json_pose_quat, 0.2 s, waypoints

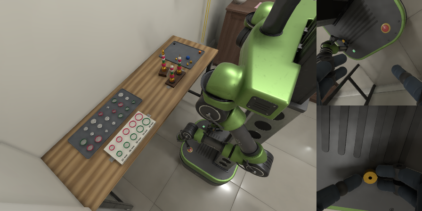R 56 -145 261, 0 1 -100, 96 28 0, 20, tips 0 -19 129, 12 18 131, -12 18 130. L 177 172 567, -11 -42 -90, 66 65 -38, 71, tips 0 45 145, 12 -43 146, -12 -43 147. Base. Camera 29 603 1629, 38 -42 -82, -82 -57 -8
{"right": {"position": [0.056, -0.145, 0.261], "rotation": [0.001, -0.599, -0.801, -0.002], "gripper": 0.020, "thumb": [0.000, -0.019, 0.129], "index": [0.012, 0.018, 0.131], "middle": [-0.012, 0.018, 0.130]}, "left": {"position": [0.177, 0.172, 0.567], "rotation": [0.028, 0.359, 0.907, -0.221], "gripper": 0.071, "thumb": [0.000, 0.045, 0.145], "index": [0.012, -0.043, 0.146], "middle": [-0.012, -0.043, 0.147]}, "base": [0.000, 0.000, 0.000]}

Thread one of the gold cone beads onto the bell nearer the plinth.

{"right": {"rotation": [-0.003, -0.599, -0.801, -0.001], "gripper": 0.010, "thumb": [0.000, -0.017, 0.130], "index": [0.012, 0.015, 0.130], "middle": [-0.012, 0.009, 0.130]}, "left": {"position": [0.176, 0.172, 0.568], "rotation": [0.028, 0.361, 0.906, -0.217], "gripper": 0.072}, "base": [0.000, -0.001, 0.000]}
